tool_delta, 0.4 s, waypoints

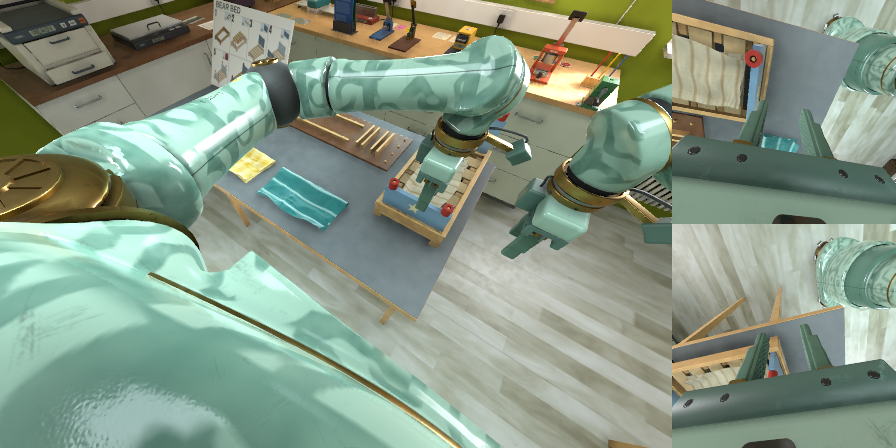R 307 355 202, 0 100 -1, -61 -1 -80, 40. L 177 352 300, -1 100 -1, -59 -1 -81, 40. Base. Head 37 56. Camera 544, 0 83 56, 100 0 0

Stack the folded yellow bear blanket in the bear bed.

R499500500500500500500 L499500500500500500500 B502570499
